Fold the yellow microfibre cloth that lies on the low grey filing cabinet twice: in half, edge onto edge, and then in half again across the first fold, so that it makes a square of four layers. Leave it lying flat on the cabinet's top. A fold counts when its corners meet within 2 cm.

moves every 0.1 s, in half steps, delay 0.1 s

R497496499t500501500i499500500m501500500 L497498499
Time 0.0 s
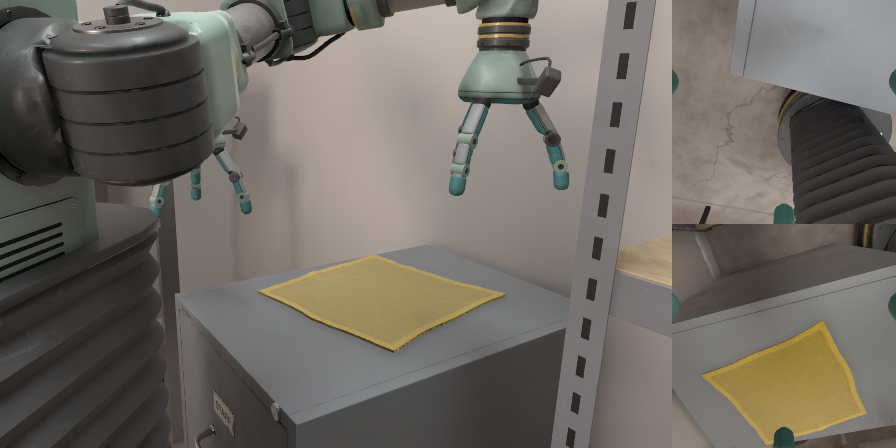C515 R550527423500600500402500522142t500418647i571541647m429541647e483478437 L445550480500600500598500478142t500582647i571459647m429459647e377487463

R492506507500490500500t500509500i492496500m508496500 L481500494
R482522519500476500500t500512500i490494500m510494500 L458506490
R472540534500462500500t500511500i491494500m509494500 L430514483
R462550543500454500500t500508499i491495499m509495499 L409520478
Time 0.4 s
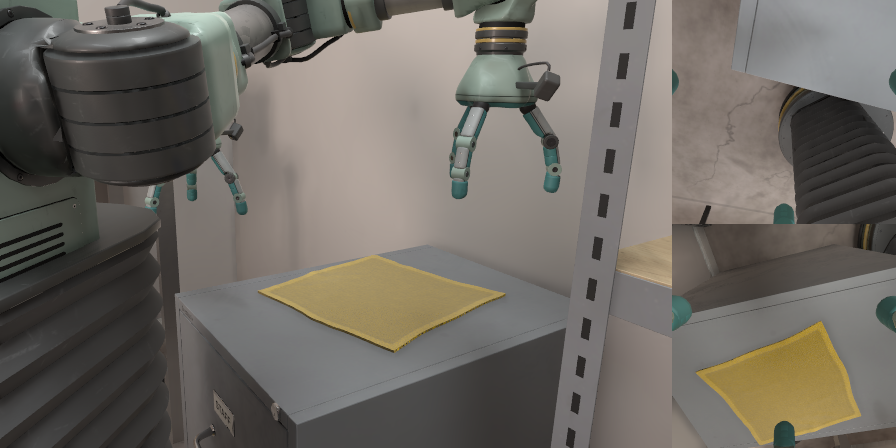C515 R549529424500600500401500516128t500428647i562536647m438536647e482479438 L442550479500600500598500478142t500582647i571459647m429459647e375487464

R458556549500450500500t500506500i491495500m509495500 L397522473
R457562552502448499500t500505500i491495500m509495500 L394522472
R456564554502448499500t500506500i490494500m510494500 L403520473
R454568555502448499500t500507500i492495500m508495500 L415518477
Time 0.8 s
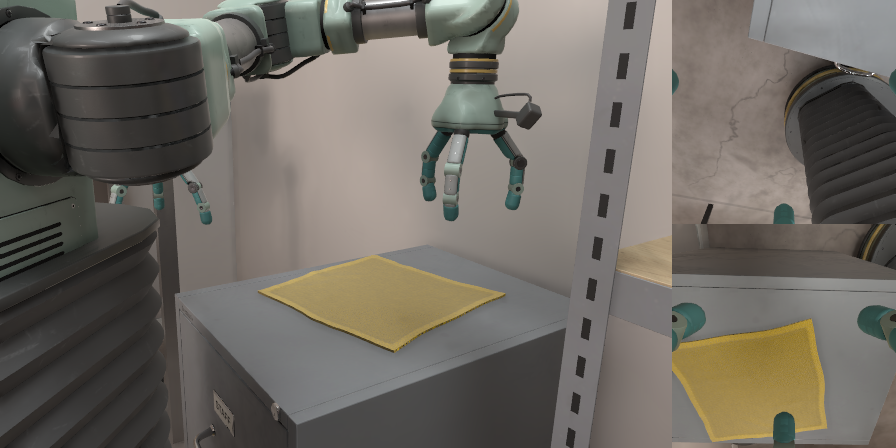C515 R543537432500600500401500490108t500435647i552530647m448530647e475484440 L428554475500600500598500478142t500582647i571459647m429459647e360489465

R453568557500450500500t500508500i496498500m504498500 L438512482
R452572560500450500500t500508500i497498500m503498500 L462506490
R452572562500450500500t500500501i494497500m506497500 L483502493
R452574562500448500500t500512499i478487496m522487496
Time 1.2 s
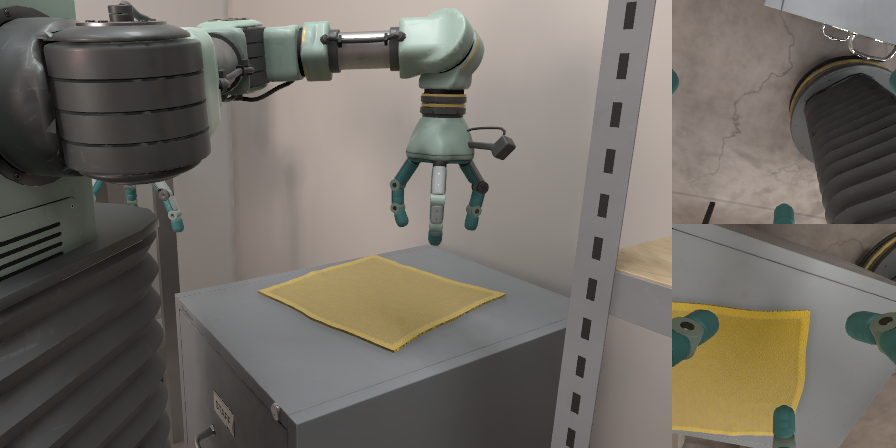C515 R536548441500600500407500464092t500445647i546527647m454527647e467491442 L418556473500600500598500478142t500582647i571459647m429459647e349490465

R453572559500448500500t500502500i500500499m500500499
R452572560502448499500t500504499i499500500m501500500
R453572557502448499500t500497500i512507501m488507501
R453572557502450499500
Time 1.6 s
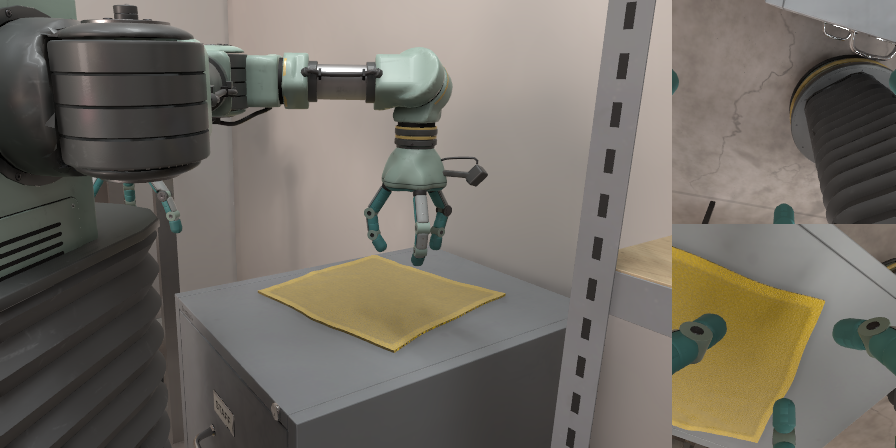C515 R529560451500600500420500440079t500449647i540523646m460523646e460499442 L418556473500600500598500478142t500582647i571459647m429459647e348490465

R458568554500450500500t500499500e477506500
R461564550500452500500i502501500m498501500e484476497
R463558550502452499500e496458499
R462558548502452499500e500474500
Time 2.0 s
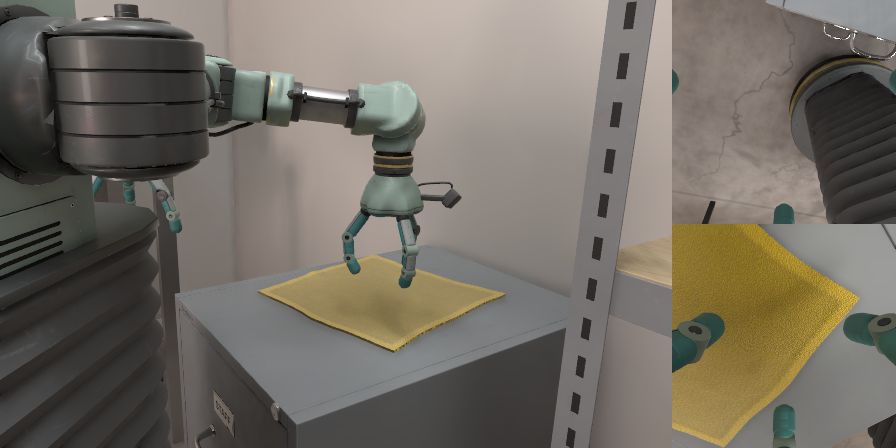C515 R523571459500600499439499421089t500448647i545526646m455526646e456502442 L418556473500600500598500478142t500582647i571459647m429459647e348490465

R463556545502452499500e500492500
R466556542502450499500e500506500
R472548534500454500500e504508501
R480532522
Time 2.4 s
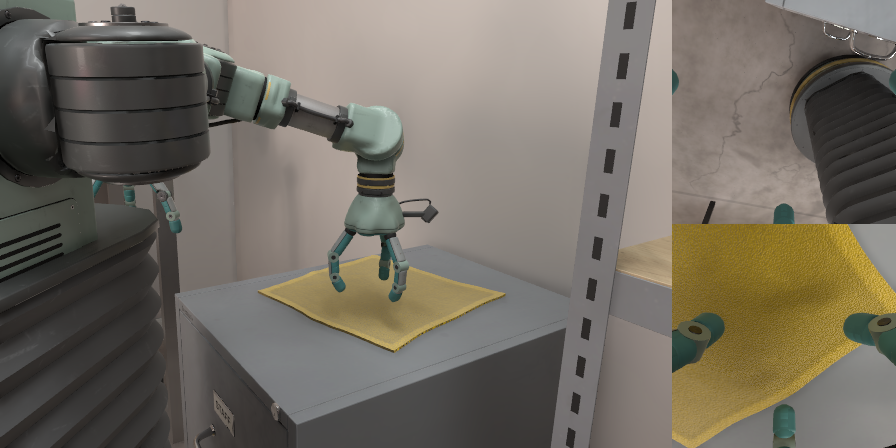C515 R517580466500600500461500408089t500448647i545526646m455526646e455498442 L418556473500600500598500478142t500582647i571459647m429459647e348490465

hold
R496504501502494499500
hold
hold
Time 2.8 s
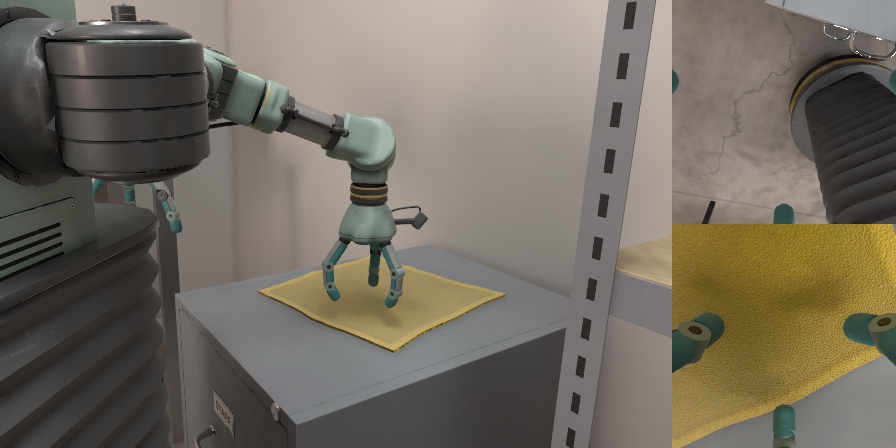C515 R515583468500600500471500404089t500448647i545526646m455526646e455499442 L418556473500600500598500478142t500582647i571459647m429459647e348490465

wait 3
R501494496 L499496498
L499494496
hold
hold
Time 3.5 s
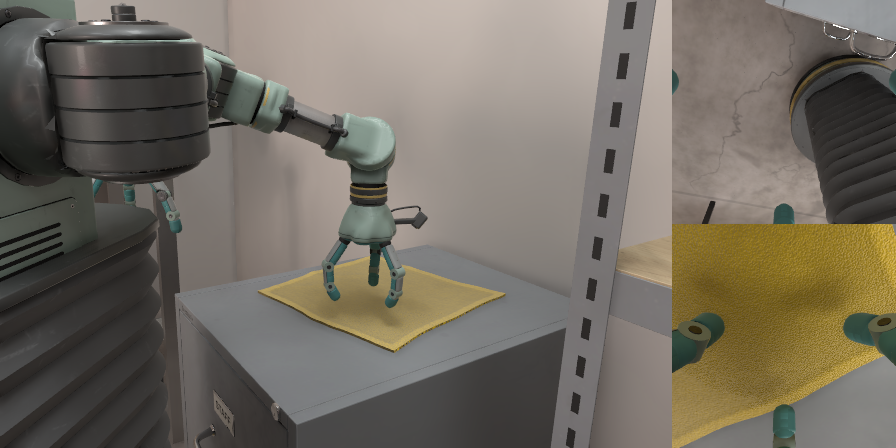C515 R516583468501600500471500404089t500448647i545526646m455526646e455499442 L418556473500600500598500478142t500582647i571459647m429459647e348490465

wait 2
R501498497
R501504497
R501508497
R499512498
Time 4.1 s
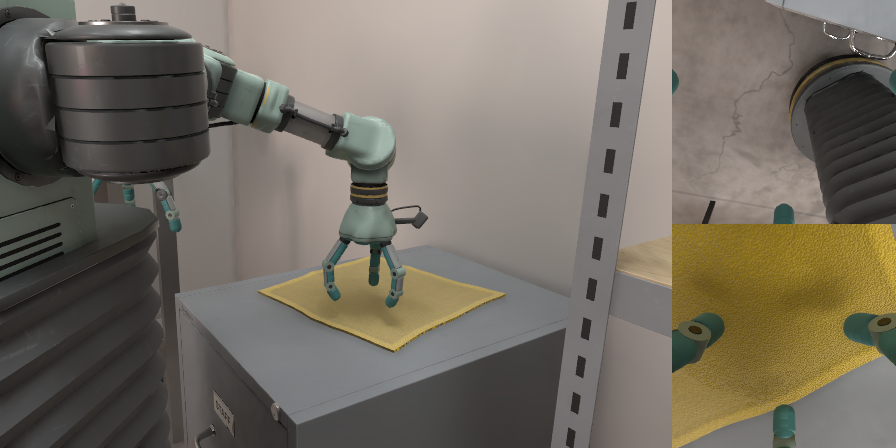C515 R516583468501600500471500404089t500448647i545526646m455526646e455499442 L418556473500600500598500478142t500582647i571459647m429459647e348490465

R499512498
R499512498
R499512498
R499512498
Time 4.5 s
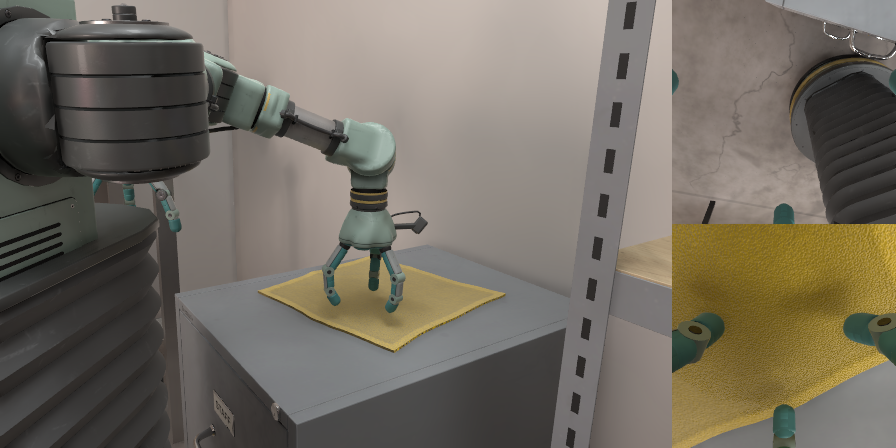C515 R516585468500600500471500404089t500448647i545526646m455526646e455500442 L418556473500600500598500478142t500582647i571459647m429459647e348490465

R499514498
R501514497
R501514497
R501512497
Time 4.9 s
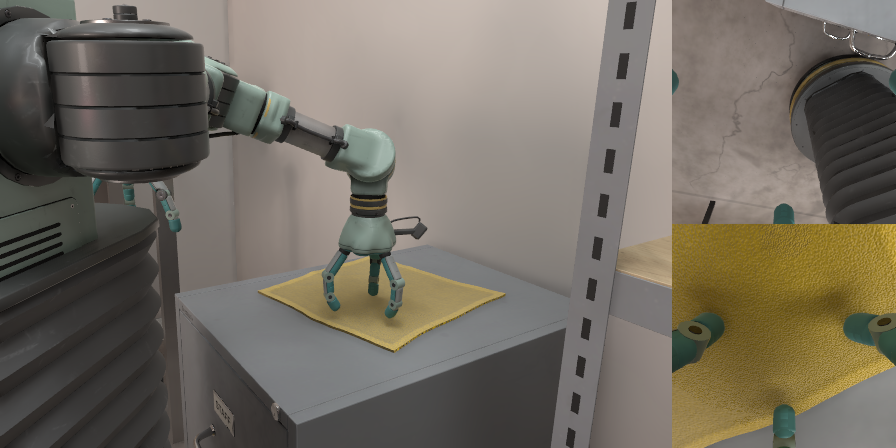C515 R516588468500600500471500404089t500448647i545526646m455526646e455502442 L418556473500600500598500478142t500582647i571459647m429459647e348490465

R499512498
R499512498
R499512498
R499514498
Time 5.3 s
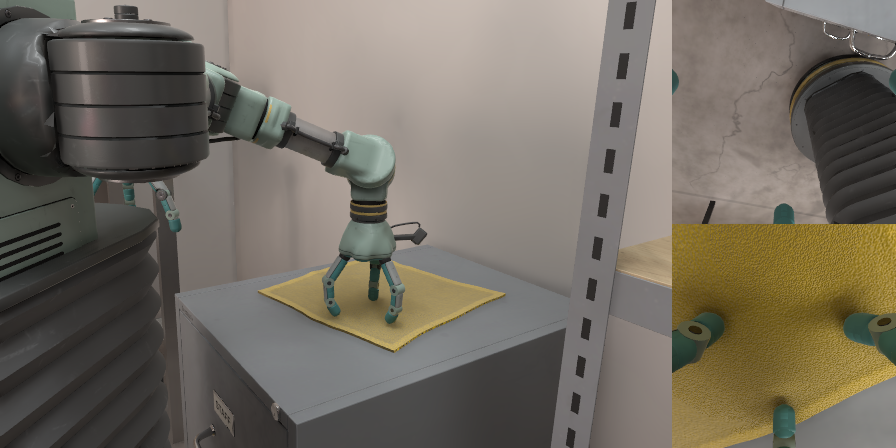C515 R516590468501600500471500404089t500448647i545526646m455526646e455504442 L418556473500600500598500478142t500582647i571459647m429459647e348490465

R499514498
R499514498
R499498498
hold
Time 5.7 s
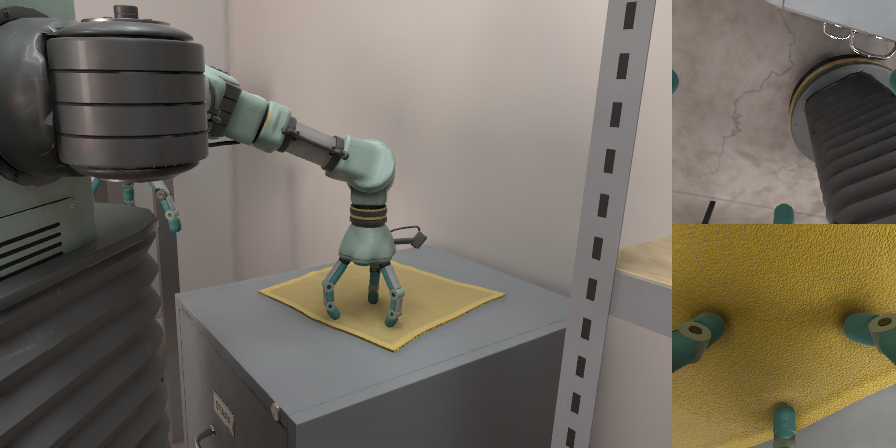C515 R516592468501600500471501404089t500448647i545527646m455527646e456505442 L418556473500600500598500478142t500582647i571459647m429459647e348490465

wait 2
Rm500499501
Ri500499501
hold
R501500496
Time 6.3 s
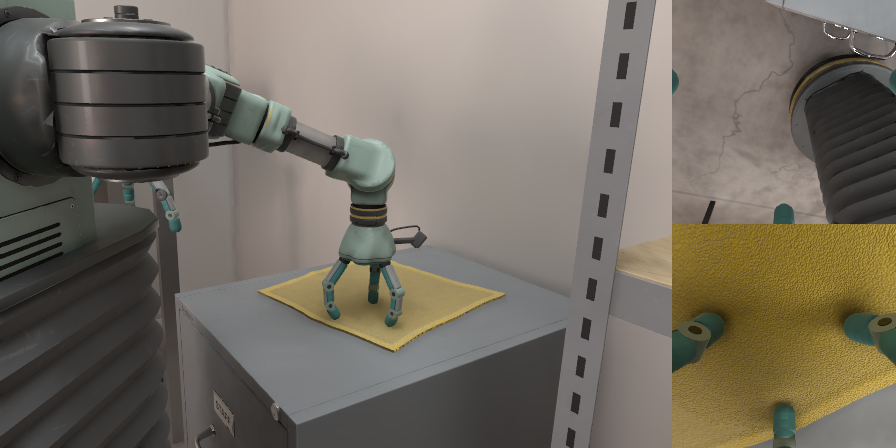C515 R516591468500600500471500404089t500448647i545526647m455526647e456505442 L418556473500600500598500478142t500582647i571459647m429459647e348490465

R501504497m499499500
R497504491498502501500
R488504479498506501500e498496501
R478504463500512500500e491470499 Le504502501
R468504448501516502500i500501500e489444498
R461504440500518500500e495432498
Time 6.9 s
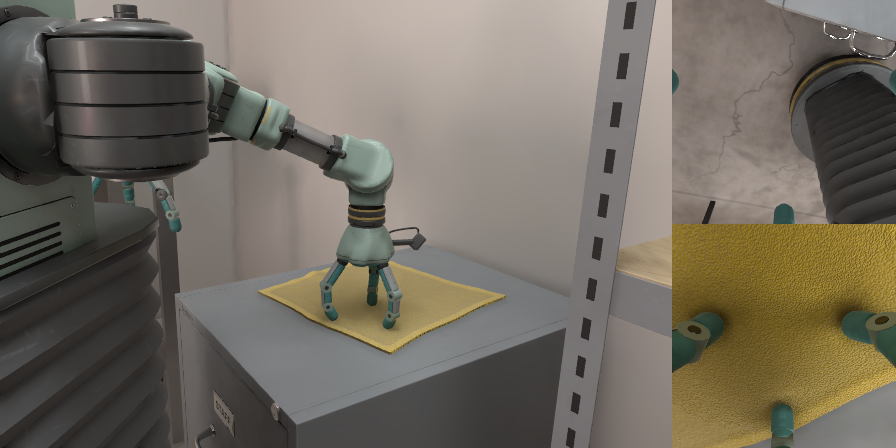C515 R514591466500600500468500405088t500447646i546525647m454525647e455503442 L418556473500600500598500478142t500582647i571459647m429459647e348490465

R457504435500520500500m500502500e494434496
R459504440500518500500t500501500i500503500m500502501e496444495
R464504447500516500500m500503501e496456495
R473502461m499503501e499470496
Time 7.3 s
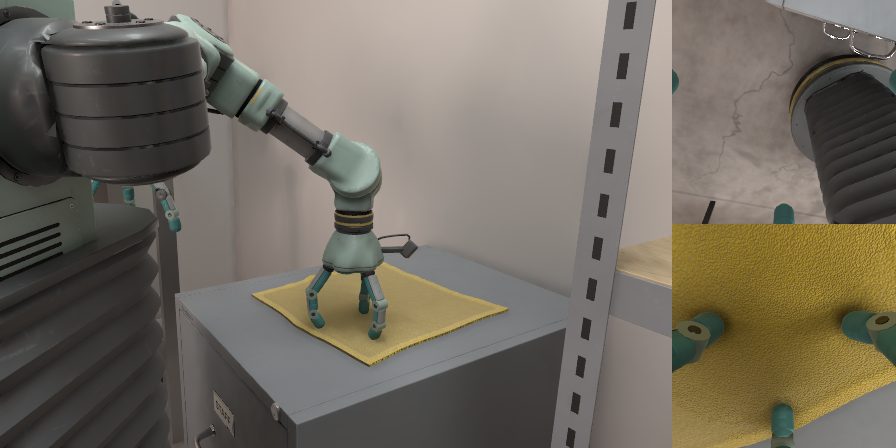C515 R509591457500600500459501409088t500447646i546525647m455525647e453492441 L418556473500600500598500478142t500582647i571459647m429459647e348490465

R484500474498506501500
R493494486m499503500
R497484492
R498468494
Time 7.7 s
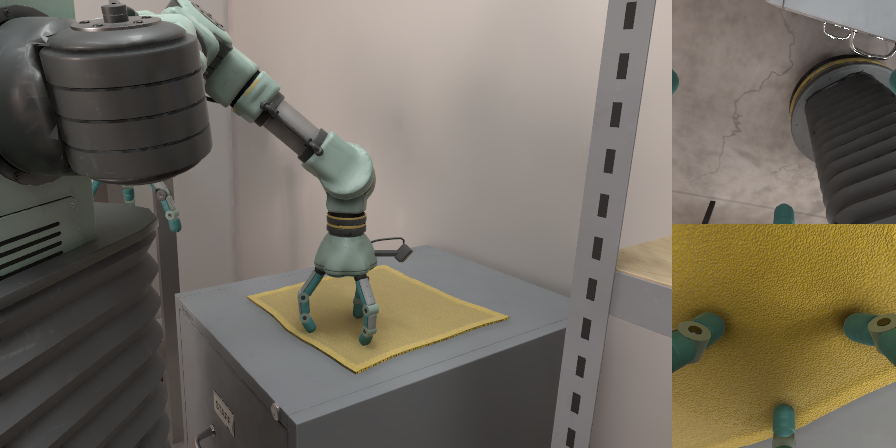C515 R506591453500600500455500410089t500448647i545527647m455527647e453488440 L418556473500600500598500478142t500582647i571459647m429459647e348490465

R499448496e499460492
R499446496i500499500m500499500
hold
hold
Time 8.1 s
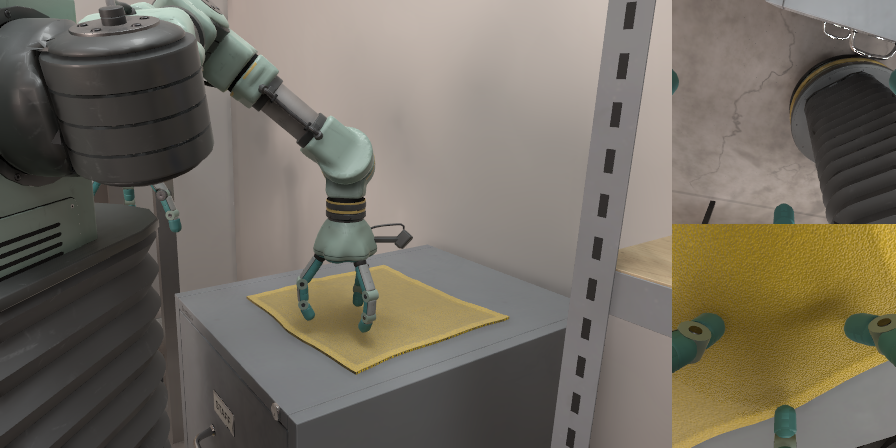C515 R506585453500600500455500411090t500448647i545527647m454527647e452483439 L418556473500600500598500478142t500582647i571459647m429459647e348490465

hold
hold
R502494499500502500500t500501500
R511480502500514500500t500509500i492495500m507495500
R525464504500528500500t500512500i490494500m510494500
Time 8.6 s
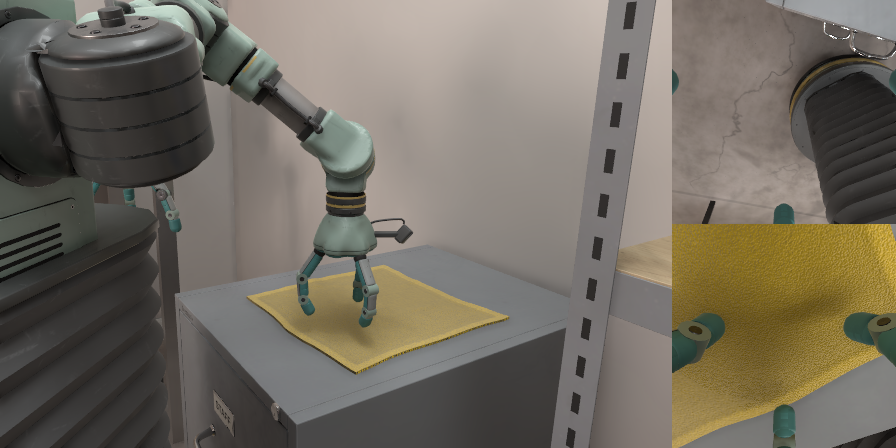C515 R506584453500600499455500411089t500448647i545526647m454527647e452481439 L418556473500600500598500478142t500582647i571459647m429459647e348490465

R541454507500540500500t500512500i490494500m510494500
R552452509500546500500t500512500i490494500m511494500
R566456512502548499500t500512500i489494500m511494500
R576462515502548499500t500511500i489494500m511494500
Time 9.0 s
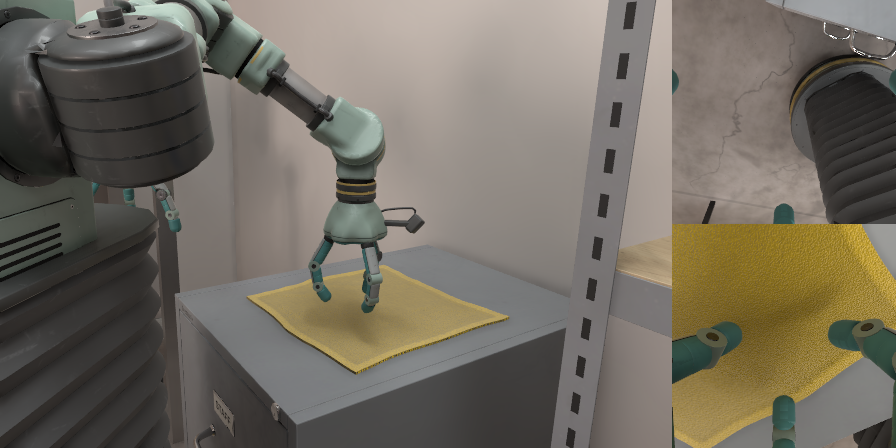C515 R511578454500600499441500419064t500461647i535520647m464521647e455479439 L418556473500600500598500478142t500582647i571459647m429459647e348490465

R585470516500548500500t500505500i495497500m505497500
R590476519500548500500t500503500i496497500m505497500
R596482519500548500500t500505499i494496498m507496498
R601486521500548500500t500501500i498499500m502498500
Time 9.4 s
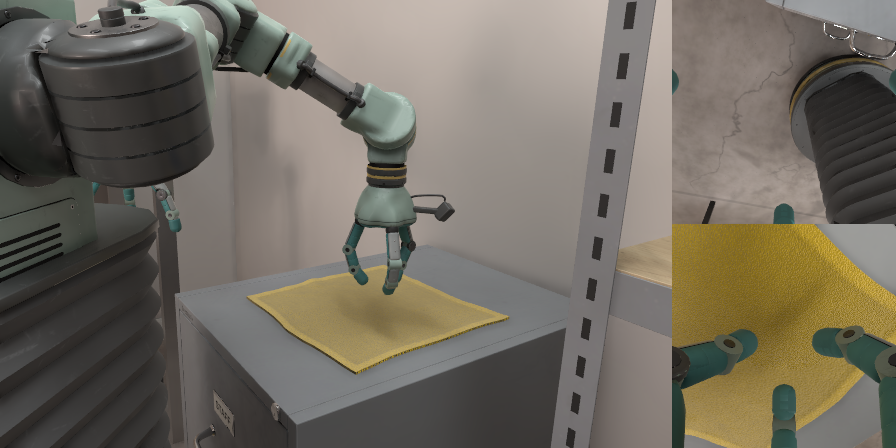C515 R523573457500600500422500437044t500471647i526515647m473515647e463480440 L418556473500600500598500478142t500582647i571459647m429459647e348490465

R603492520500548500500
R606498521500548500500e602542495
R605504520502548499500m499501500
R603510520502548499500
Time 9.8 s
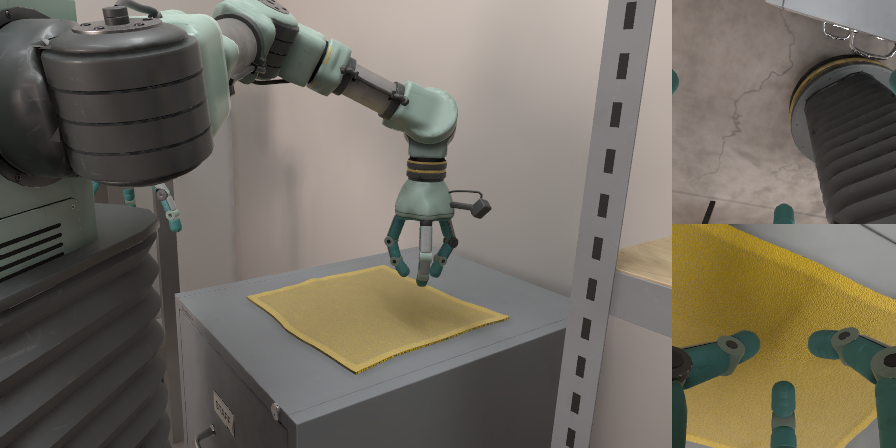C515 R538572461500600499409499459039t500473646i524514647m476513647e477485440 L418556473500600500598500478142t500582647i571459647m429459647e348490465

R600516519502548499500
R597520520502548499500
R592524518500548500500
R585528518499548498500
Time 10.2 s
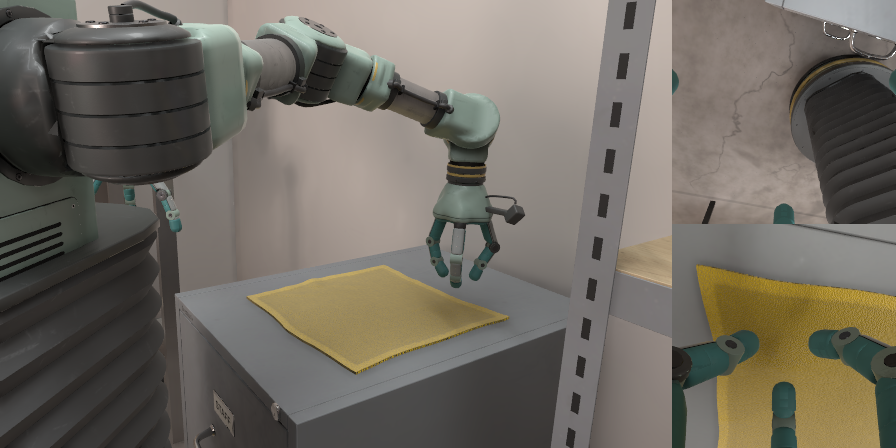C515 R554574464499600500401499483040t500472647i524514647m476514647e493493438 L418556473500600500598500478142t500582647i571459647m429459647e348490465

R576534515499548498500
R564536513501546497500
R543526506502534499500
R522514501
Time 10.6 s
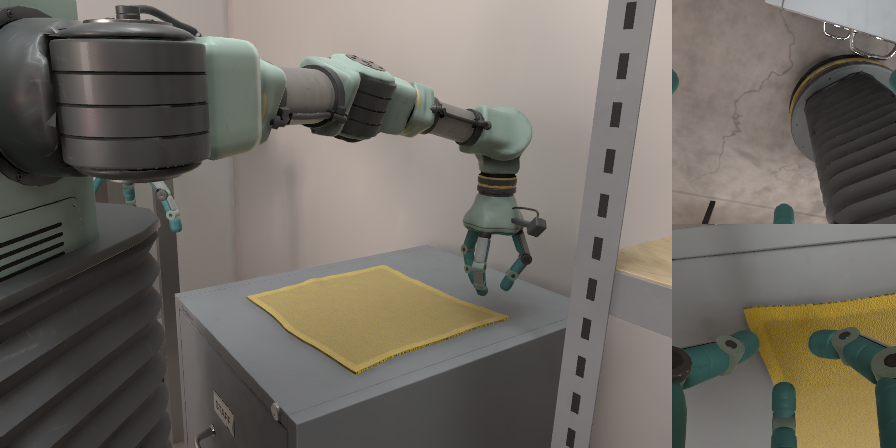C515 R567580467500600499400500508040t500472647i524514647m476514647e508504432 L418556473500600500598500478142t500582647i571459647m429459647e348490465

hold
hold
hold
hold
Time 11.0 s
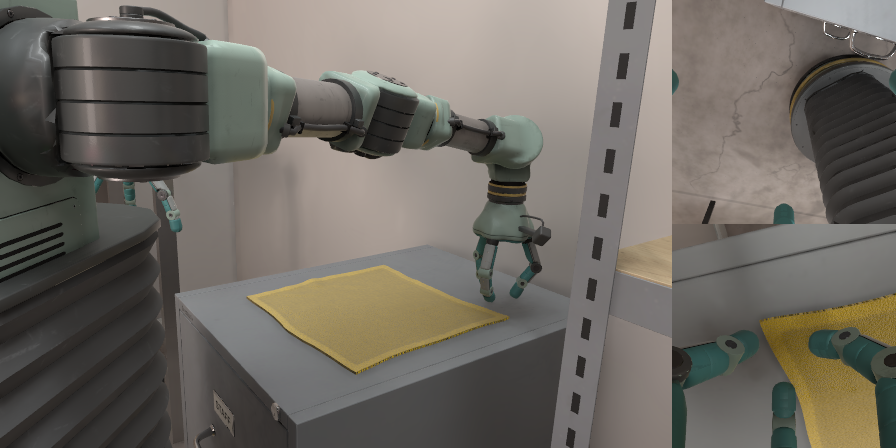C515 R570582468500600500401500517040t500472647i524514647m476514647e513508429 L418556473500600500598500478142t500582647i571459647m429459647e348490465

hold
R497496497
R495504498
R494518500
R492530501
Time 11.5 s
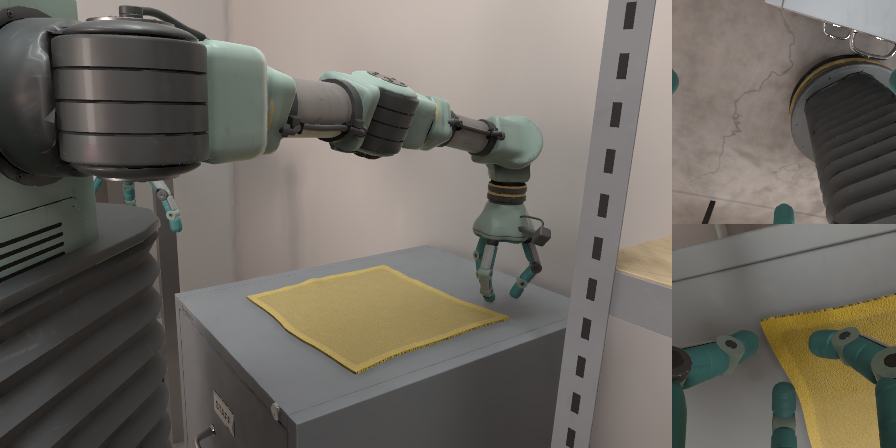C515 R570582468500600500401500517040t500472647i524514647m476514647e513508429 L418556473500600500598500478142t500582647i571459647m429459647e348490465

R492538501
R493538498
R495534498
R496526495
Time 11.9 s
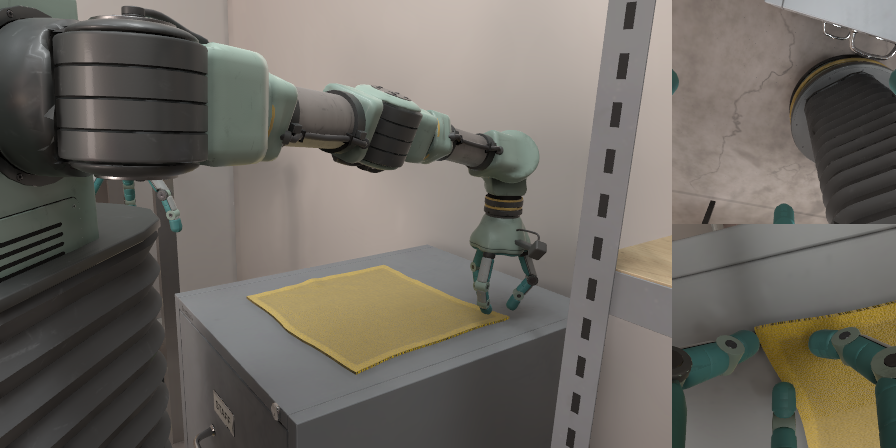C515 R569588469500600500401500517040t500472647i524514647m476514647e514512427 L418556473500600500598500478142t500582647i571459647m429459647e348490465

R494520496
R494512496
hold
hold
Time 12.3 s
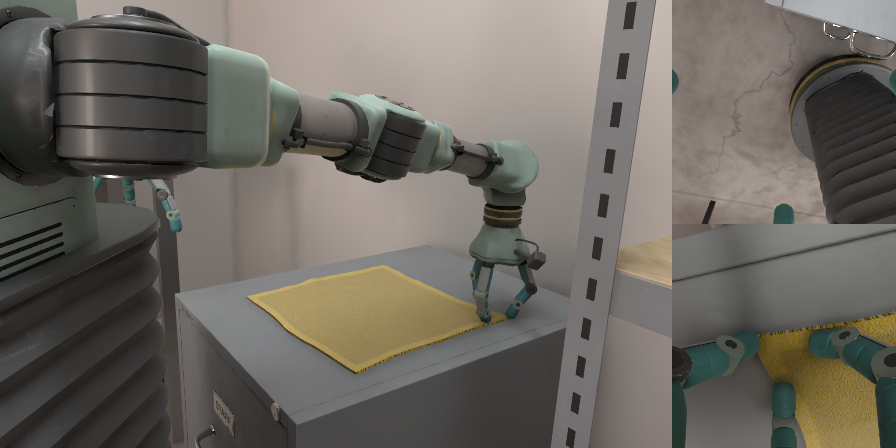C515 R569591469500600500401500517039t500472647i524514647m476514646e516515426 L418556473500600500598500478142t500582647i571459647m429459647e348490465

hold
R495504498t500504500i496499500m503499500
R494504496t500505500i496498500m504498500
R492504496t500505500i496498500
R492504495t500505500i496498500m504498500
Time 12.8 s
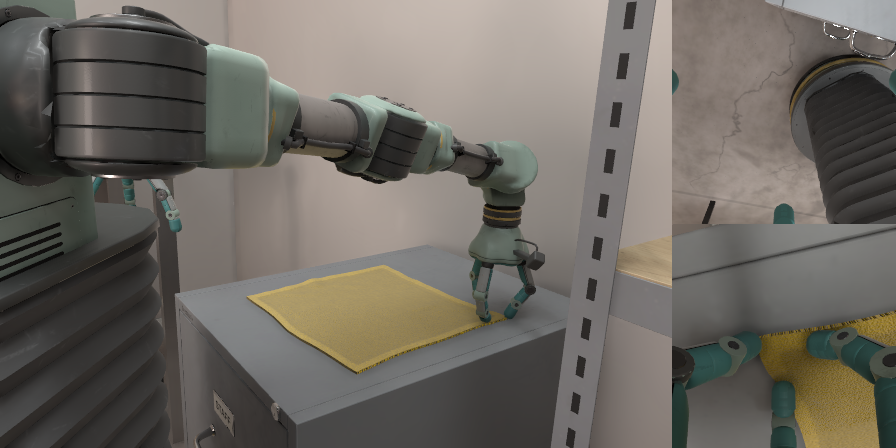C515 R569592469500600500401500517035t500475647i522512646m477513646e516515426 L418556473500600500598500478142t500582647i571459647m429459647e348490465

R492504496t500505500
R490504497t500505500i497499501m503499501
Rt500505500i497499501m503499501
R490504497t500505500i497499501m503499501
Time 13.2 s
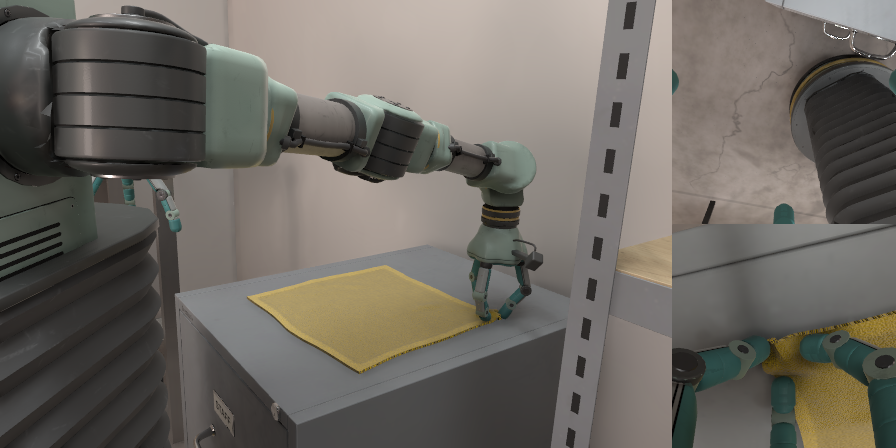C515 R569592469500600500401500517025t500481646i518510646m481510646e515515426 L418556473500600500598500478142t500582647i571459647m429459647e348490465

R490504495t500505500i496499500m504499500
Rt500505500i496499500m504499500
R492504495t500505500m504499500
R492504496t500505500i497499501m503499501
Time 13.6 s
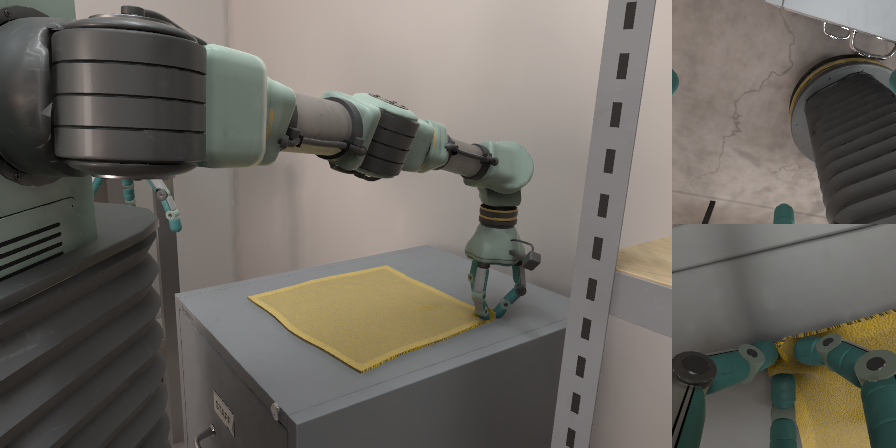C515 R568592469500600500401500517015t500487646i514508646m485508646e513515427 L418556473500600500598500478142t500582647i571459647m429459647e348490465

R490504497t500505500i497499501m503499501
Rt500505500i497499501m504499501
Rt500506500i496498500m505498500
R490502497500498500500t500501499i495498500m505498500
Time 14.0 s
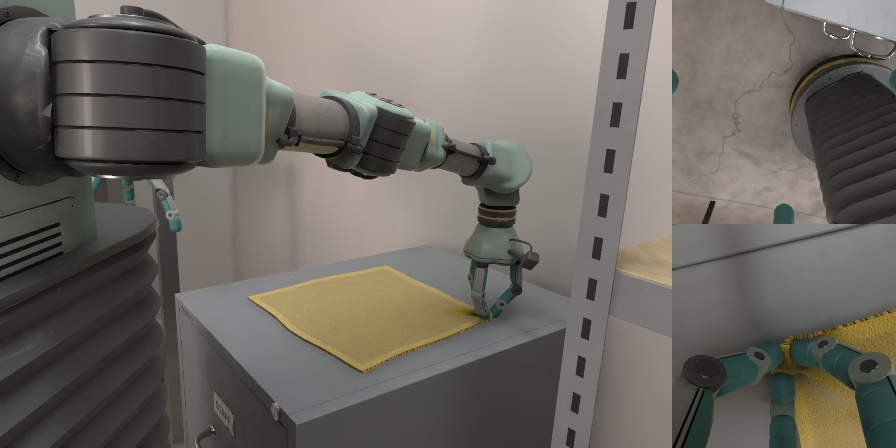C515 R567591469500600500401500517009t500491647i512506647m487507647e513514428 L418556473500600500598500478142t500582647i571459647m429459647e348490465

R483490500500490500500i495497500m501500500
R472472504500478500500t500511495i490495495m511495495
R459452504500466500500t500524486i476487482m526487482
R453438504500460500500t500534476i465480466m537480466
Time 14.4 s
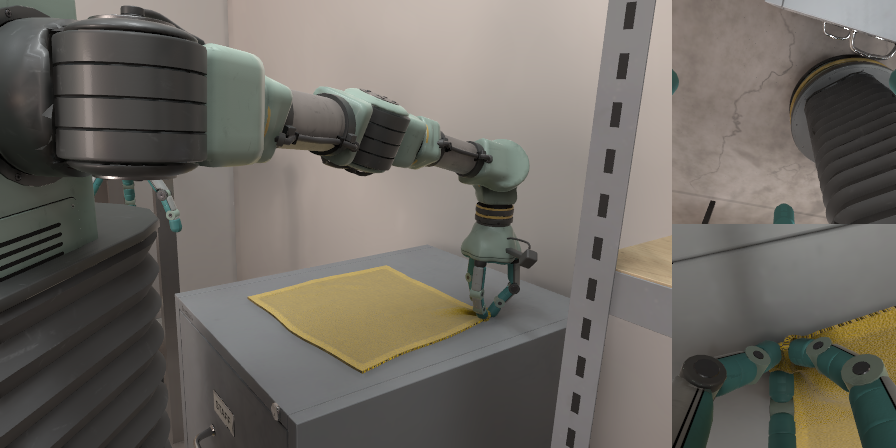C515 R566591470500600500401500513008t500490648i510505648m487506648e510513430 L418556473500600500598500478142t500582647i571459647m429459647e348490465

R460446500500468500500t500534474i463478463m539478462
hold
hold
hold
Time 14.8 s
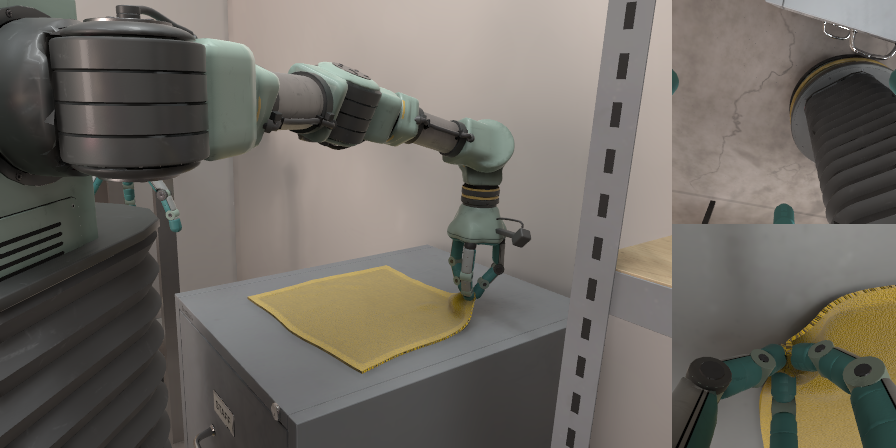C515 R560583470500600500400500496004t500494647i508507646m489506647e502505435 L418556473500600500598500478142t500582647i571459647m429459647e348490465

hold
hold
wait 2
R497496497
R495496498
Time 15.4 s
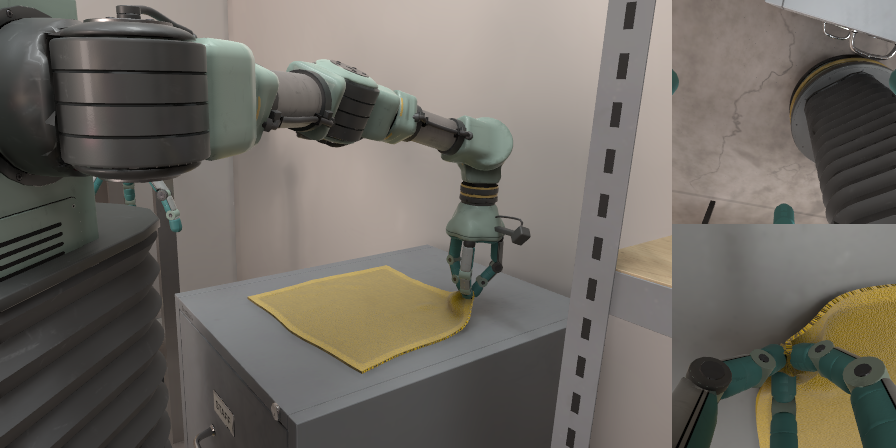C515 R559583470499600500400499495004t500494647i508507646m489506647e501505435 L418556473500600500598500478142t500582647i571459647m429459647e348490465

hold
hold
hold
R478478493499484498500
R458462490499470498500e457456518 Le503504501
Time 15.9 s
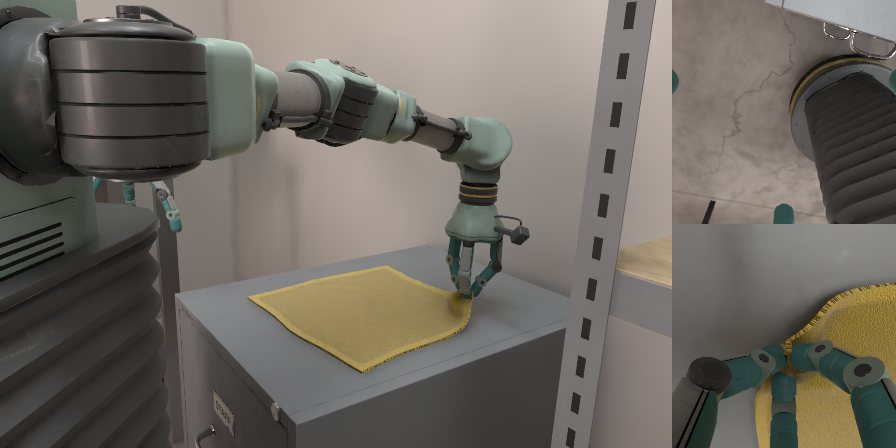C515 R559583470499600500400499495004t500494647i508507646m489506647e501505435 L418556473500600500598500478142t500582647i571459647m429459647e348490465

R440450486500456500500
R431448478500452500500
R428456471500450500500
R426462465500450500500
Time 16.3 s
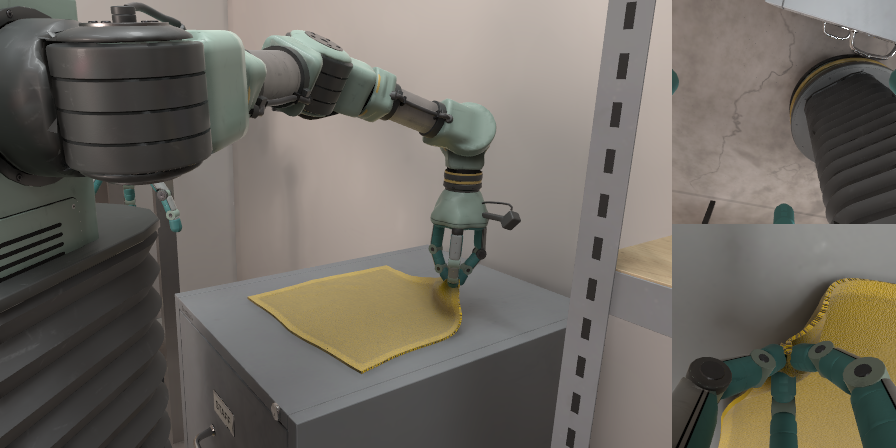C515 R551576468500600500404500474004t500494647i508508646m489506647e492496438 L418556473500600500598500478142t500582647i571459647m429459647e348490465

R426470459500450500500
R426478454498450501500i465477464
R427486450498450501500
R429494445498450501500
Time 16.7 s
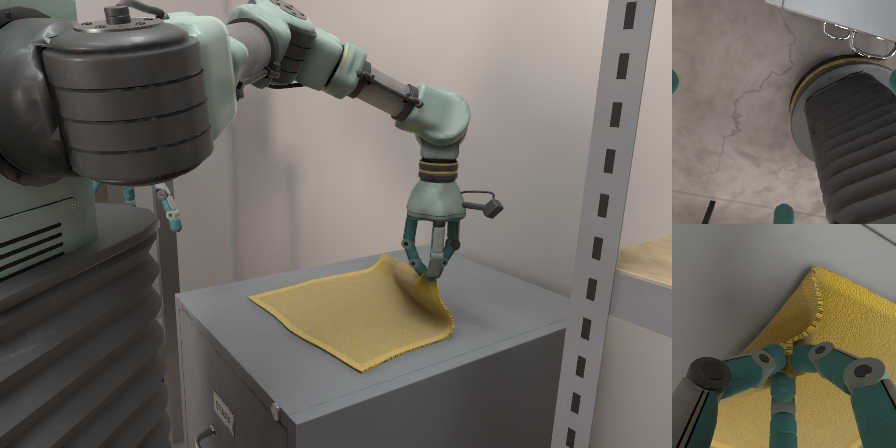C515 R540572463500600500414500450004t500494647i508508646m488506647e481486440 L418556473500600500598500478142t500582647i571459647m429459647e348490465

R432504442500450500500
R435512438500450500500
R439522437500450500500
R446526439498454501500
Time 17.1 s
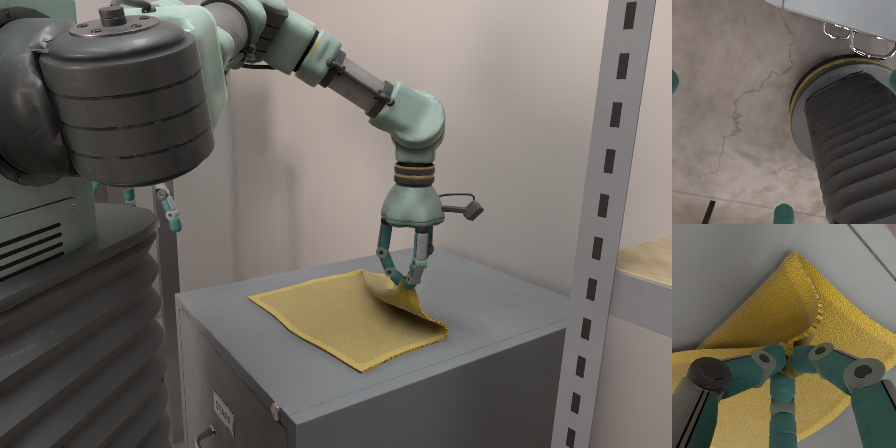C515 R530573454500600500430500429004t500494647i507508646m488506647e472479439 L418556473500600500598500478142t500582647i571459647m429459647e348490465

R462522454498466501500
hold
hold
hold
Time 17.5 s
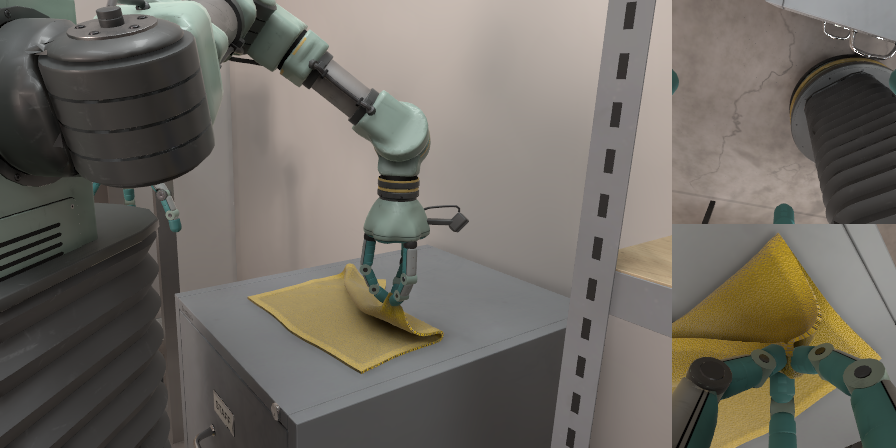C515 R524577447500600500443500418004t500494647i507509646m488505647e468476439 L418556473500600500598500478142t500582647i571459647m429459647e348490465

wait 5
R502500499
hold
hold
R499498498
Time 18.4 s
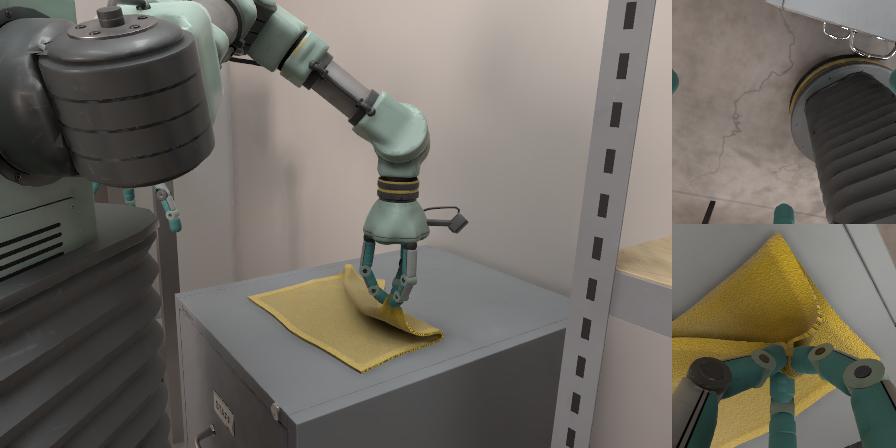C515 R524577447500600499444499417004t500494647i507509646m488505647e468477439 L418556473500600500598500478142t500582647i571459647m429459647e348490465

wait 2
R493504486502494499500
R486512473502486499500
R480520463500480500500e502496499
R477524459500478500500
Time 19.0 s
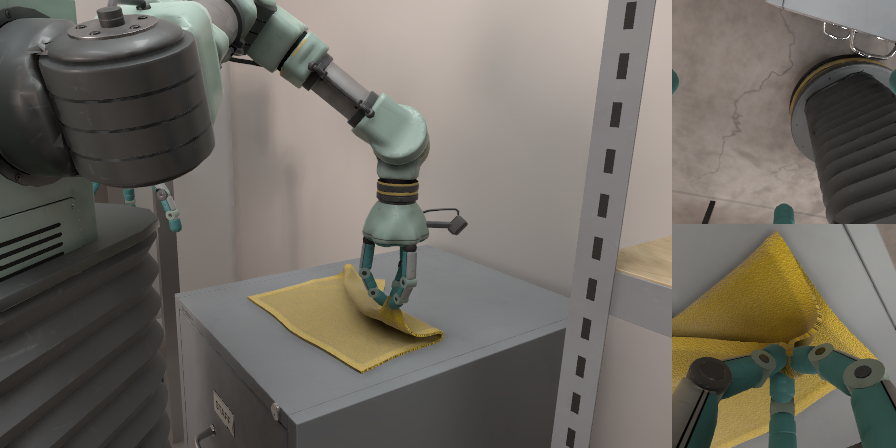C515 R524578446500600500446500416004t500494647i507509646m488505647e468476439 L418556473500600500598500478142t500582647i571459647m429459647e348490465

R478526461500478500500
R481526464500480500500
R485524469500482500500
R487520477500484500500
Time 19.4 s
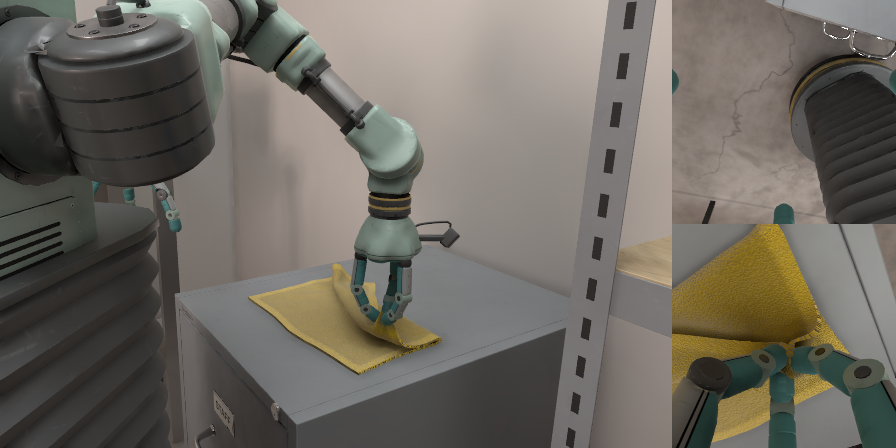C515 R520582441500600500456500410004t500494647i506509646m488505647e468476438 L418556473500600500598500478142t500582647i571459647m429459647e348490465

R491514482
hold
R498500494
hold
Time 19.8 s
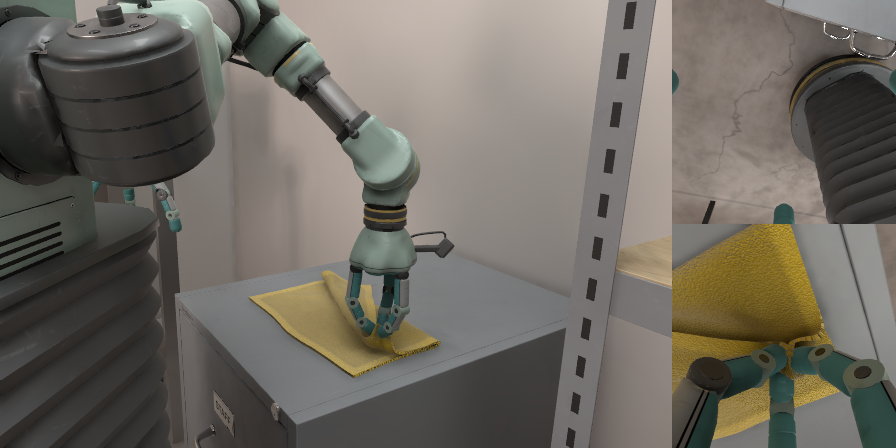C515 R519585438500600500462500408004t500494646i506509646m488505647e469476439 L418556473500600500598500478142t500582647i571459647m429459647e348490465

hold
R499486498
R499474498
R499464496
R496458495
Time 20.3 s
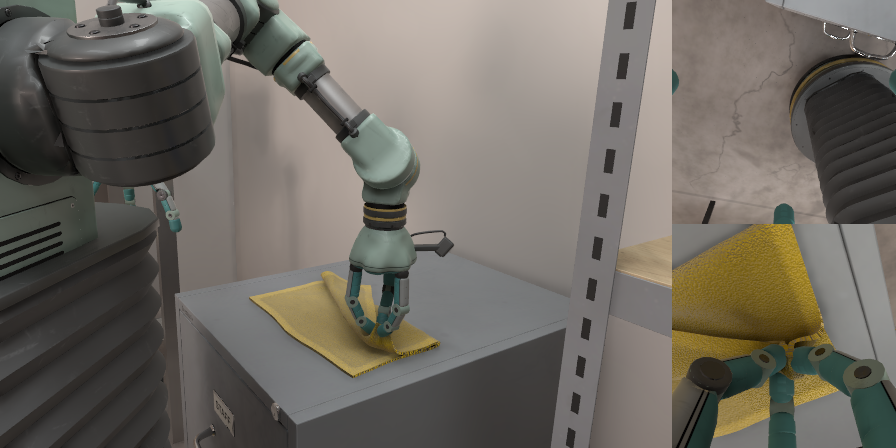C515 R519584438500600500462500408004t500494646i506509646m488505647e468476438 L418556473500600500598500478142t500582647i571459647m429459647e348490465

R494460494
R494464494
R494474494
hold
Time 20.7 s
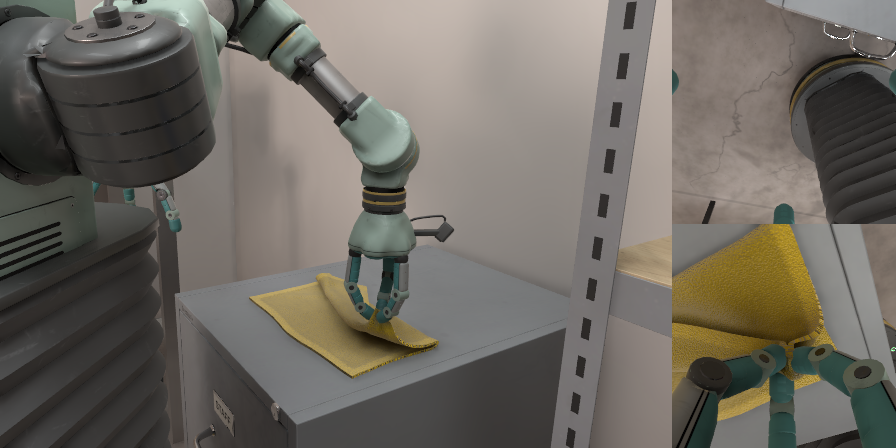C515 R518578437500600500462500408004t500494646i506509646m488505647e467471437 L418556473500600500598500478142t500582647i571459647m429459647e348490465

hold
hold
hold
R494506494
R485516488
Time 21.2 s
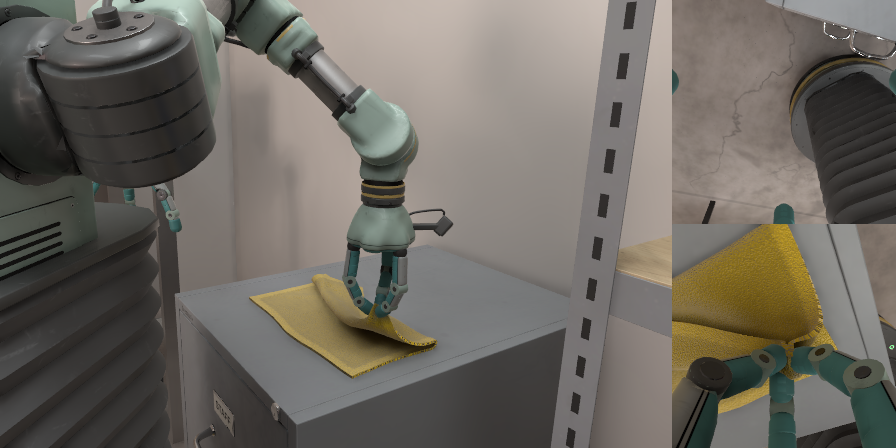C515 R518576437500600500462500408004t500494646i506509646m488505647e466470437 L418556473500600500598500478142t500582647i571459647m429459647e348490465

R483530487
R485538488
R491540493e508532510
R496534495e507526508
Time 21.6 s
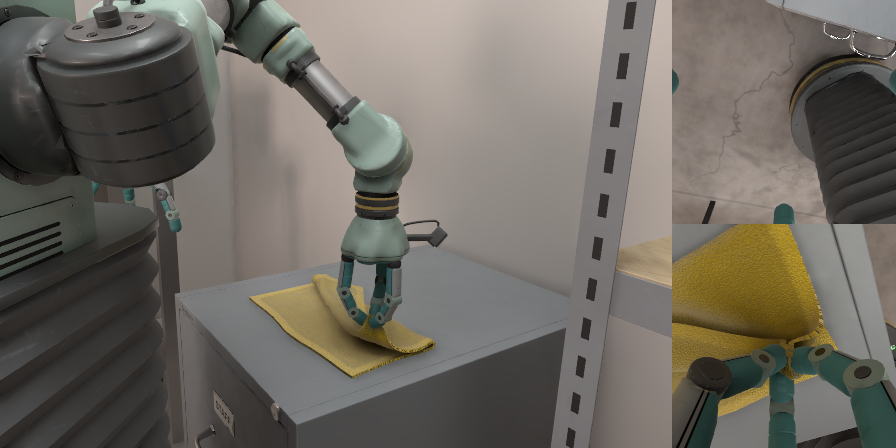C515 R516581436500600500462500408004t500494646i506509646m488505647e465472437 L418556473500600500598500478142t500582647i571459647m429459647e348490465

R499524496e508520505
hold
hold
hold
